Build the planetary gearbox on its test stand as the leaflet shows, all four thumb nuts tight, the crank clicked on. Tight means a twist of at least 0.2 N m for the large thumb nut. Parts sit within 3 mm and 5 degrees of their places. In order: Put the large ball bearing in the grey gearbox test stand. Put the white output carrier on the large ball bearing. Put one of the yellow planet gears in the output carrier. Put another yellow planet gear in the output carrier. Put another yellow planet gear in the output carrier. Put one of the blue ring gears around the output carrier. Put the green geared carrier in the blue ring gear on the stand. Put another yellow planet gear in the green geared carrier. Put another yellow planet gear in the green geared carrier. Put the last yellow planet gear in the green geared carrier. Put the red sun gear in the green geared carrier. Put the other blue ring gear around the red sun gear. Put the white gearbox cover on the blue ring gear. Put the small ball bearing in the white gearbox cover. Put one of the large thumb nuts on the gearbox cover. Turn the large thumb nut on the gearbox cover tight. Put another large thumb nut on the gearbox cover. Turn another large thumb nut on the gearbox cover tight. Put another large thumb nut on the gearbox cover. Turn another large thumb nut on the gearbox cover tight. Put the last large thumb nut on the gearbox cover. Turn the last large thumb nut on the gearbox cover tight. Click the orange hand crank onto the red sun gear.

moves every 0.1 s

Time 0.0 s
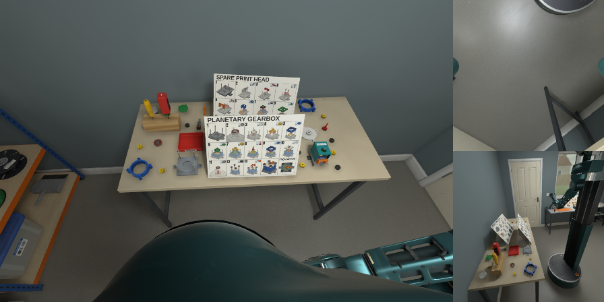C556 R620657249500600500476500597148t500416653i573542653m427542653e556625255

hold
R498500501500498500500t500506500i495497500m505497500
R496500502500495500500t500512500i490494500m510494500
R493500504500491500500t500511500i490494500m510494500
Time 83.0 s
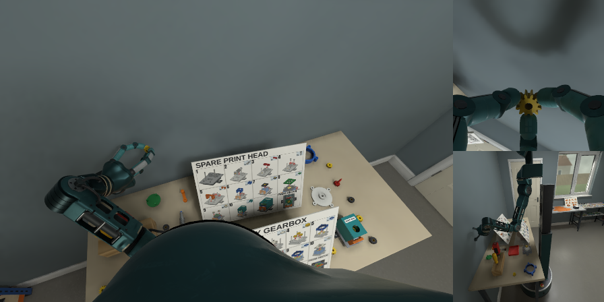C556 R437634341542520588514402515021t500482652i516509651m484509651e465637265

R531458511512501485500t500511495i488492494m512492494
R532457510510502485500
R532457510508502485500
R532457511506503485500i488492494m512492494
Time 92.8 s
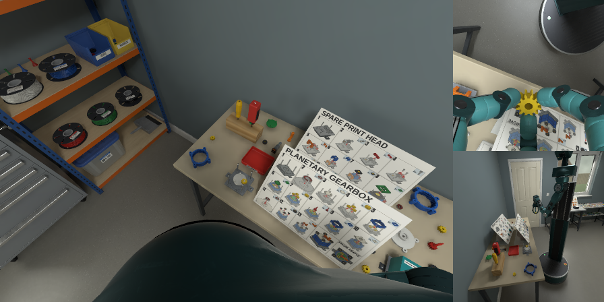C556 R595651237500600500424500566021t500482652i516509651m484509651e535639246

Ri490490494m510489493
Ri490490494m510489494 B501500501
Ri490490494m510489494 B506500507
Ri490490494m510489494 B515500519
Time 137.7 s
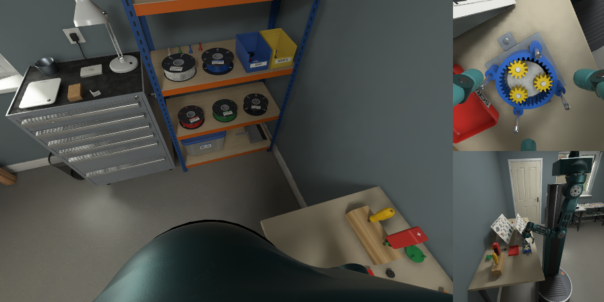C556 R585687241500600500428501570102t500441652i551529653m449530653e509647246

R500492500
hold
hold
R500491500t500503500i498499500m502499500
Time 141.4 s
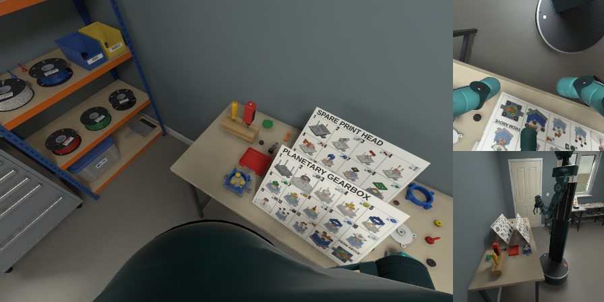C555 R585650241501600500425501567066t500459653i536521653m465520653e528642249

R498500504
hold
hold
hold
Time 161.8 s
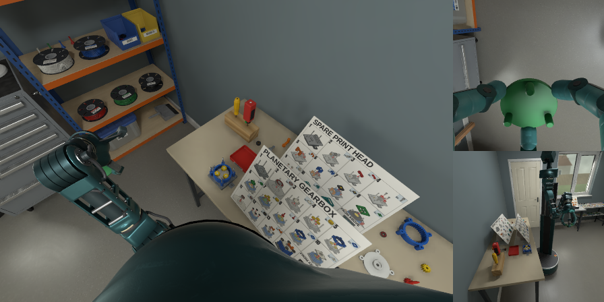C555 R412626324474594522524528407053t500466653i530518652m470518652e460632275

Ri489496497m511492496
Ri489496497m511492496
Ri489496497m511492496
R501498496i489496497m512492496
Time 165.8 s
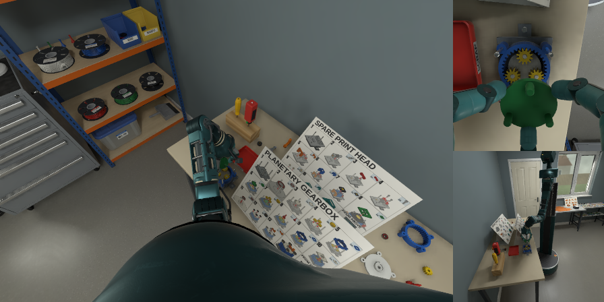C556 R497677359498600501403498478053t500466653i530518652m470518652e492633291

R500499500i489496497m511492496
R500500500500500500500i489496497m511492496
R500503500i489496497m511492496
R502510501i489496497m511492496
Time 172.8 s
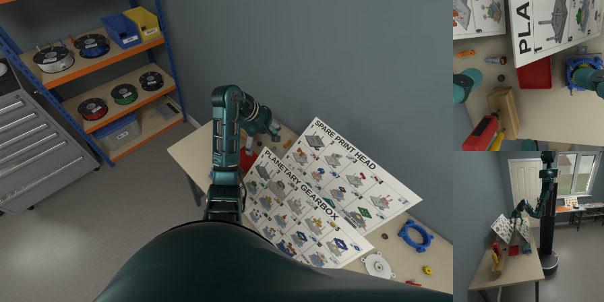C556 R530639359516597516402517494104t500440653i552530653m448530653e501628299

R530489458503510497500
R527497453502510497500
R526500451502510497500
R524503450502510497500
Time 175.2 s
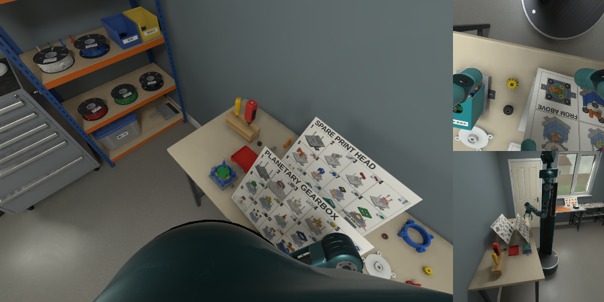C556 R571671247506600496461506592104t500440653i552530653m448530653e506647247

R509530480499518504500
R510534489499517505500
R510537497500516505500
R509532502500513504500
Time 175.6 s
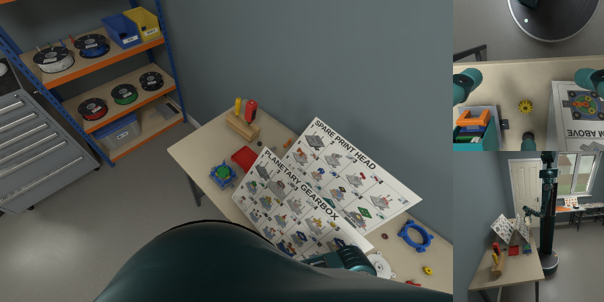C556 R575687242497600496487504599104t500440653i552530653m448530653e512646247

R507525504500510503500
R504517504500507502500
R502511503500504502500
hold
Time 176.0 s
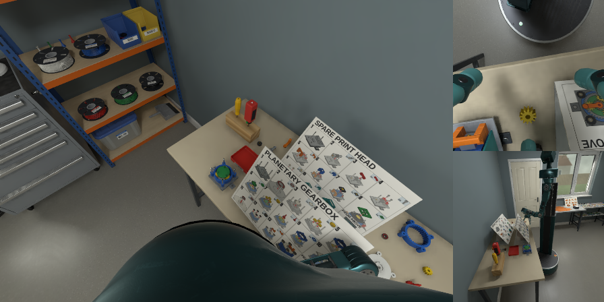C556 R577694243493600496496504600104t500440653i552530653m448530653e516645248

R500501500
hold
hold
R500509499
R499518499
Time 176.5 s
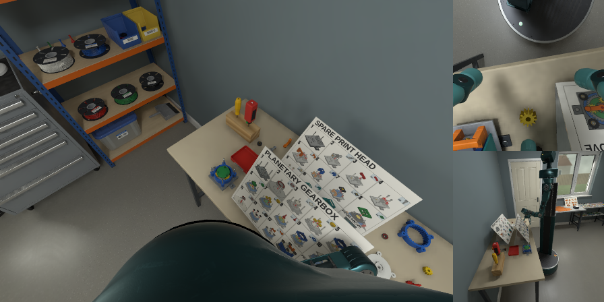C556 R577695243493600496495504600104t500440653i552530653m448530653e517645248

R498522499
R498520499
R499516499
R499511499
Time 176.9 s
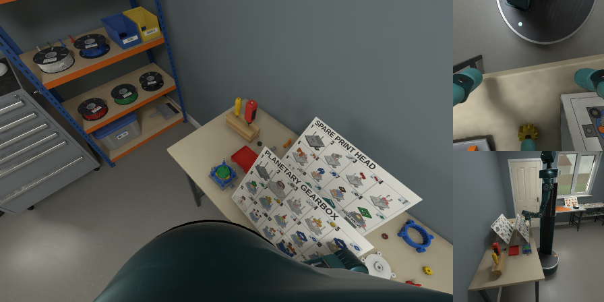C556 R577704243493600496495504600104t500440653i552530653m448530653e516646248

R499507500
R500505500
R500504500
hold
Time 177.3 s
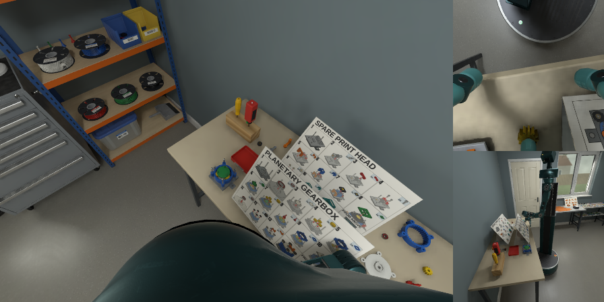C556 R577705243494600496495503600103t500440653i552530653m449530652e516646248

hold
R495503496m498501500
R491503491
R488502489
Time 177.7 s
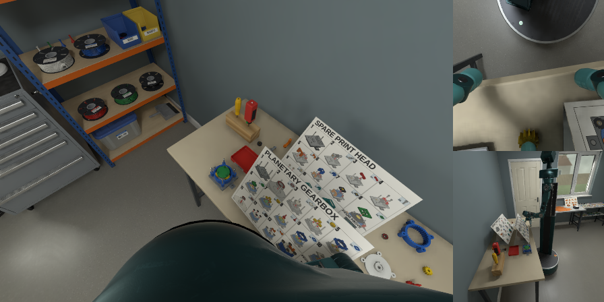C556 R575705240495600497495503600106t500440653i552530653m444532652e513646247

R487502489m502499501
R487502489m503498501
R488502489m504497501
R489502490m506497502
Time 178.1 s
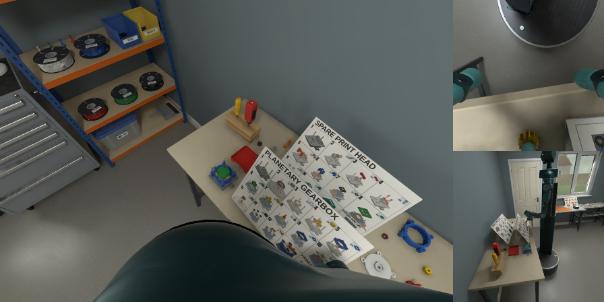C556 R571705236495600497495503600107t500440653i552530653m444532652e508647246

R490502491
R492502494m507496502
Rm508496501
R498501499m508496501
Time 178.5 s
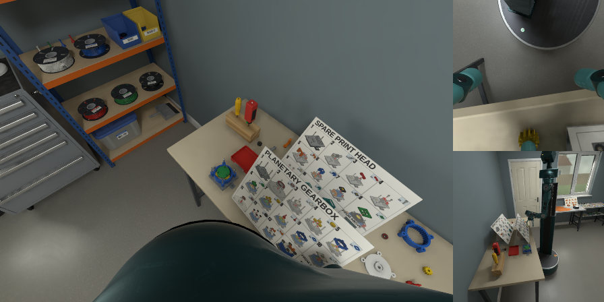C556 R569705235495600497495503600106t500440653i552530653m445532653e505647245

R498499499
R499495500m506497500
R500490500
R502483501m498501499
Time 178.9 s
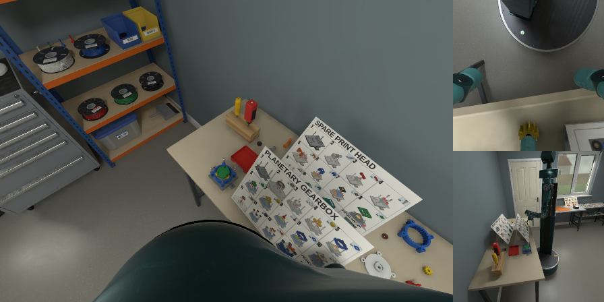C556 R568703234493600496495504600100t500440653i552530653m452528653e506647245

R501481501m496502500
R501487501
Rm497502500
hold
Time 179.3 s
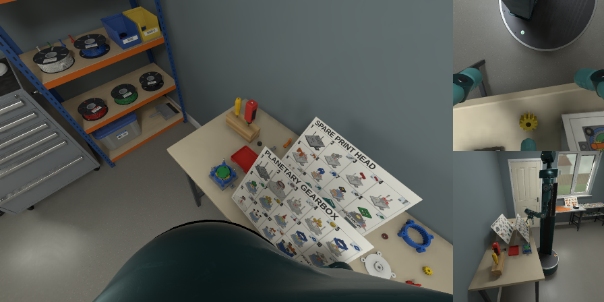C556 R569698235493600496495504600104t500439653i552530653m448530653e507647246

hold
R505498503501498498500t500507500i495497500m504498500
R511496507502495497500t500512500i490494500m509495500
R518494511502492497500t500512500i490494500m510494500
R523494514503489497500i490494500m510494500
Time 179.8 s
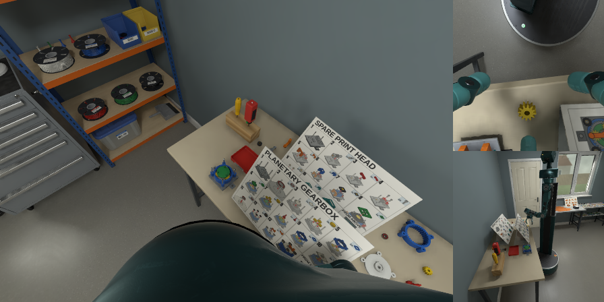C556 R572697237496600497491502600090t500448653i546526653m453527653e508647246

R523495514503489497500t500506500i490494500m510494500
R519498513502490497500t500510500i490494500m510494500
R510506508501494498500t500512500i490494500m511494500
R504511502t500513500i489494500m511494500
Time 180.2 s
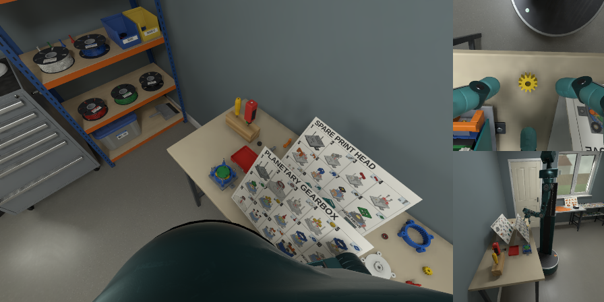C556 R580696243500600500476500597061t500460653i533519653m466519653e512646247

R500509500t500513500i489494500m511494500
R500503500500500500500t500502499i498499499m503499499
Rt500506498i493496498m507496498
Rt500505500i497498500m504498500
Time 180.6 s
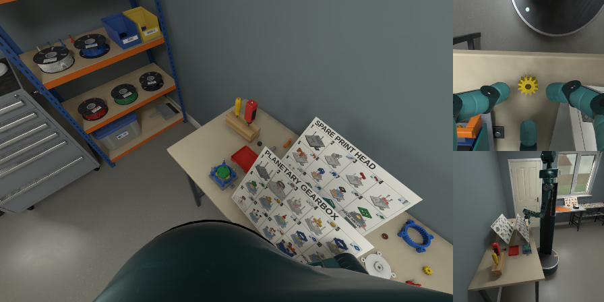C556 R581699243500600500475500597042t500469652i525514652m475515652e512646247

Rt500504499i496498499m504498499
Rt500499501i501501501m499500501
R499503499t500499500i501500500m501500500
R499511499t500504499i496498499m504498499
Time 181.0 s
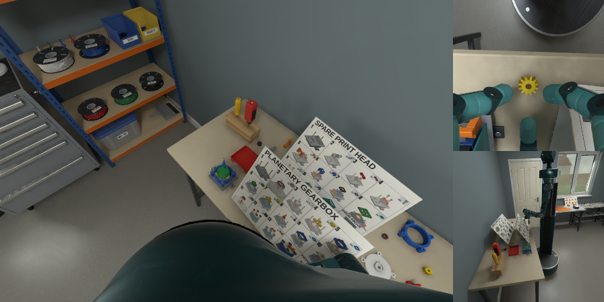C556 R581699242500600500475500597036t500473652i523513652m478513652e512646247

R499519499t500502500i499499500m501499500
R499521500t500502499i497498499m503498499
R499518500t500498501i502501501m499501501
R500513500t500501500i499500500m501499500
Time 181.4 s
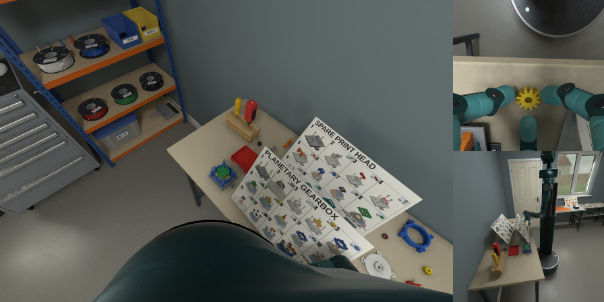C556 R580707242500600500475500597031t500475651i520512651m480511652e511646247

R500509500t500504499i495497498m505497498
Rt500500501i501501501m498501501
Rt500499501i502501501m498501501
R500500500
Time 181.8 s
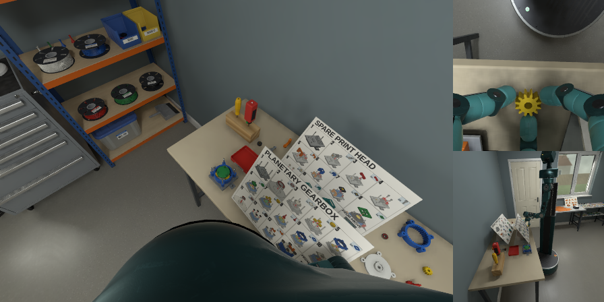C556 R580709242500600500475500597028t500476652i519511651m481511652e512646247

hold
Rt500504500i497498500m503498500
Rt500505500i496498500m504498500
Rt500505500m504497500
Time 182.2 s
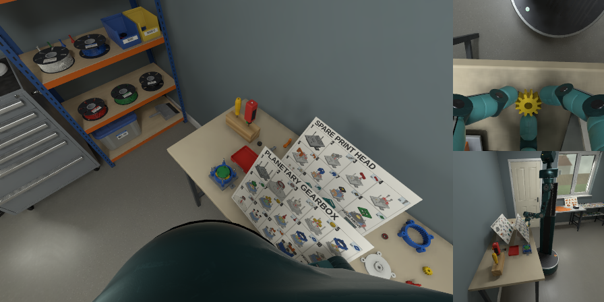C556 R580709242500600500475500597026t500479653i519511652m482510653e512646247

Rt500505500i496498500m504497500
Rt500501500i496498500m501500500
Rt500504498i495497498m505497497
Rt500508496i490494495m511494494
Rt500513494i485492491m516491491
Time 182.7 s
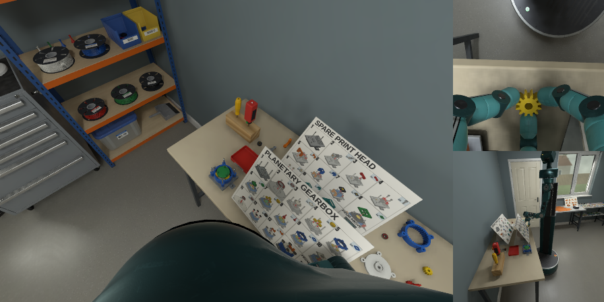C556 R580709242500600500475500597022t500481652i517510652m484509652e512646247

Ri486492492
hold
hold
R500489500
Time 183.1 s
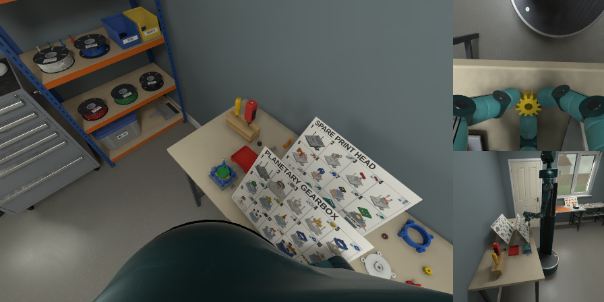C556 R580709242500600500475500597021t500481652i516509652m484509652e512646247

R500478500500499500500
R499471500500497500500
R497469499501495500500
R492467499501490500500
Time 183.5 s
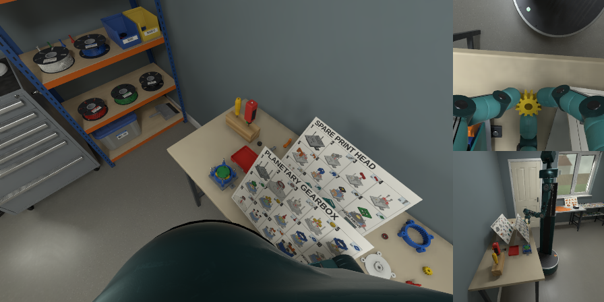C556 R580698242500600501472499596021t500481652i516509652m484509652e510646247

R488468501501485500500
R486472507501482501500
R486477512501482501500
R486481517500482501500
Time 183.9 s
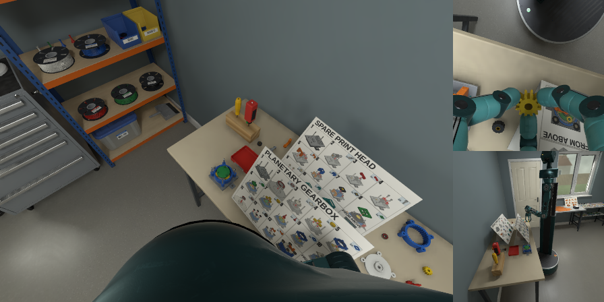C556 R574685245499600502447498585021t500481652i516509652m484509652e504647246

R486484521500482501500
R485486524500482502500
R485488526500481502500
R485489527500481501500
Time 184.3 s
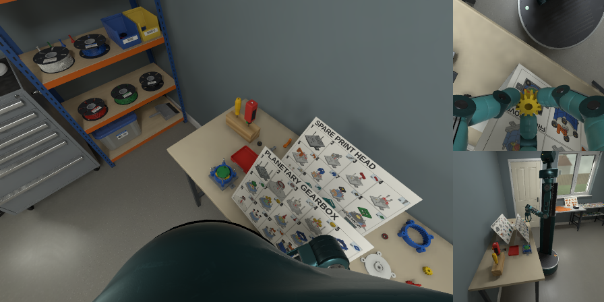C556 R568680254497600501429498570021t500481652i516509652m484509652e500647245

R485490528500482501500
R485491529500482501500
R485492529500482501500m514491493
R484492529501482501500
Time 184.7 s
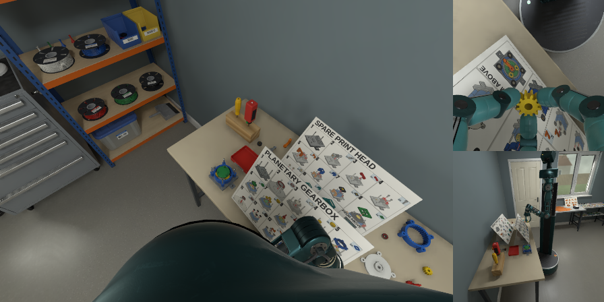C556 R561675268497600499411498546021t500481652i516509652m484509652e498647244

R484493529501482501500
R483493530501482501500
R483493531501482501500
R482494531501482501500
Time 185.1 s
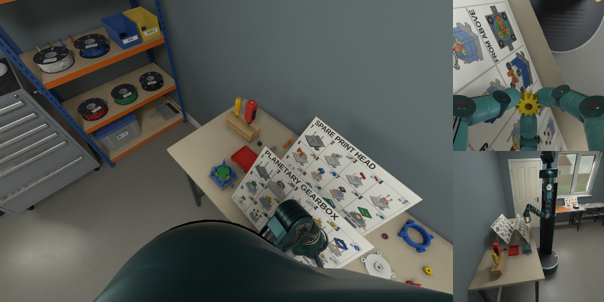C556 R554672280496600498402497521021t500481652i516509652m484509652e499647244

R481495531501482500500
R481495531501482500500
R480495532501481501500
R479495532501482501500
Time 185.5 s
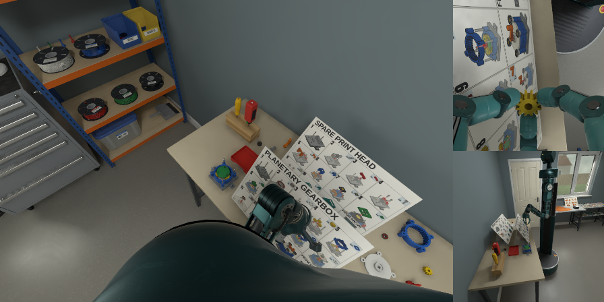C556 R545670294496600498400496494021t500481652i516509652m484509652e500647246

R478496533501482501500m513491493
R477496534502482500500m513491493
R476496535502482500500m513491493
R475497535502482501500m513491493
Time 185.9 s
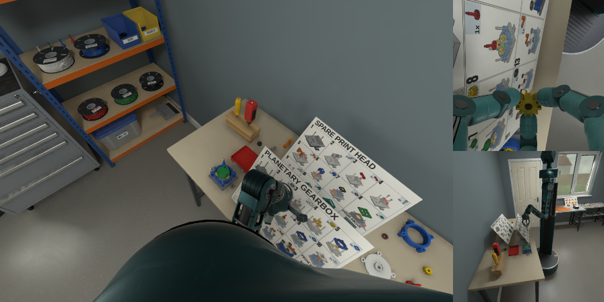C556 R535669308497600498405497468021t500481652i516509652m484509652e502647250

R474498536502482501500m513491493
R474498537502482500500m513491493
R473499537502482500500m513491493
R473500538501481501500m513491493
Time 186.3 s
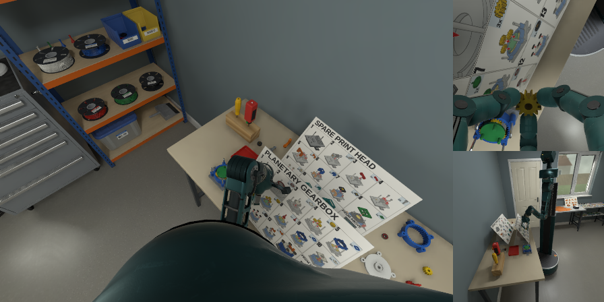C556 R524668323498600500417498444021t500481652i516509652m484509652e502646258

R473501538501481501500m513491493
R473502538502482500500m513491493
R473503538502482500500m513491493
R473504538502482500500m513491493
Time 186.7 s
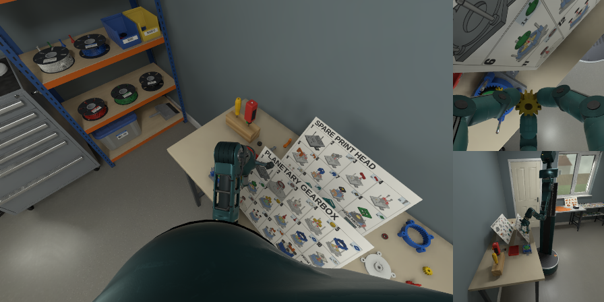C556 R512669339498600500435498424021t500481652i516509652m484509652e501644267

R474506536501482499500m513490493
R475509534501482499500m513490493
R477511532501482499500m513490493
R480514528501483499500m513490493
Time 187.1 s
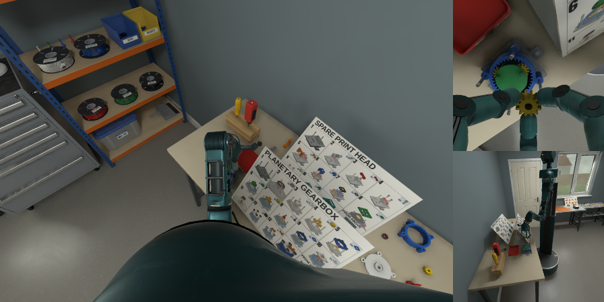C556 R502673354500600500458500409021t500481652i516509652m484509652e498641276

R484517523501484498500m513490493
R490518515501489499500m513490493
R495516507501494500500m513490493
R499510502m513490493
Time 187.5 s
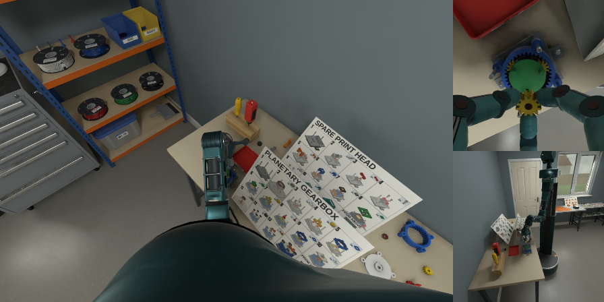C556 R498680359501600500471500404021t500481652i516509652m484509652e497640279

Rm513490493
R500500499501500500500m513490493
Rm513490493
R500500500m513490493
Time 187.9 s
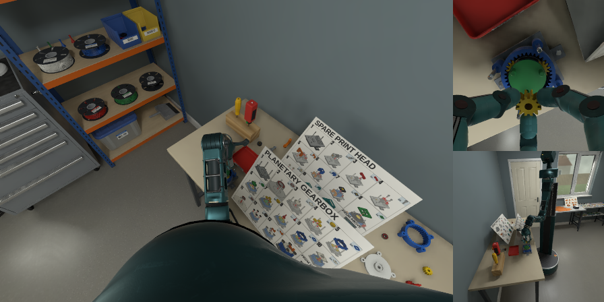C556 R498681359501600501471501404021t500481652i516509652m484509652e497640278

R501501500m513490493
R505505495m513490492
R509512490500501501500m513490492
R510518490m513490493
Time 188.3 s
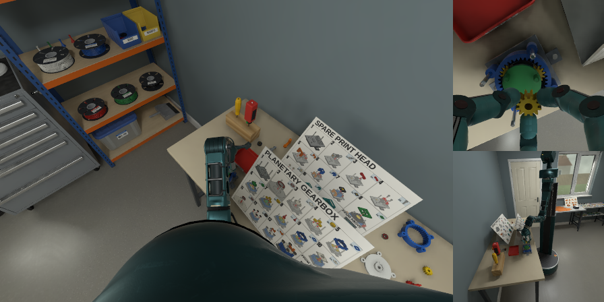C556 R500684357500600501470501405021t500481652i516509652m484509652e498641276

R508522492m513490493
R504521496m513490493
R501517498m513490493
R500509500500500500500m513490493
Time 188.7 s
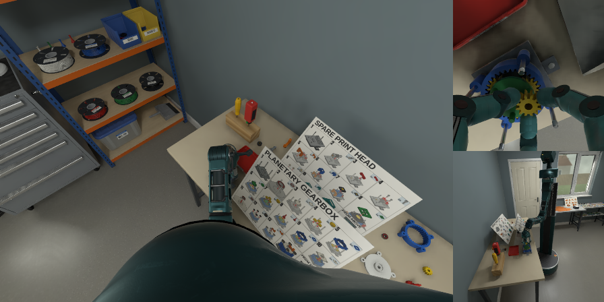C556 R502691355500600501470501405021t500481652i516509652m484509652e499642272

Rm513490492
Rm513490492
R500500500m513490492
Rm512490493
R500501500m512490493
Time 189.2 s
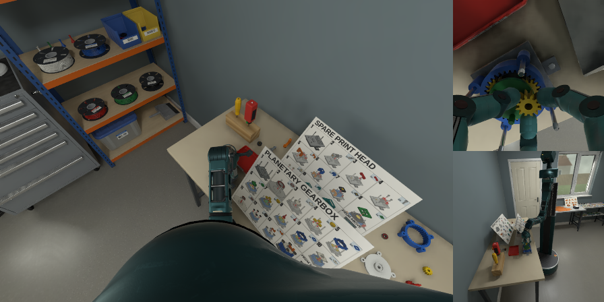C556 R502692355500600501470501405021t500481652i516509652m484509652e499642272

R500502500m512490493
R500503500m512490493
R500503500m512490493
R500502500i487492493m512490493
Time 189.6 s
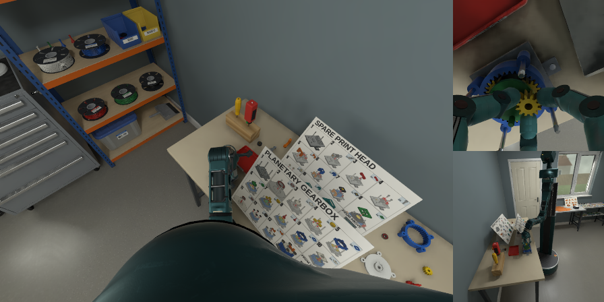C556 R502693355500600501470501405021t500481652i516509652m484509652e499643272

R500502500i487492493m512490493
Ri487492493m512490493
Ri487492493m512490493
Ri487492493m512489493
Ri487492493m512489493
Ri487492493m512489493
R500501500i487492493m512489493
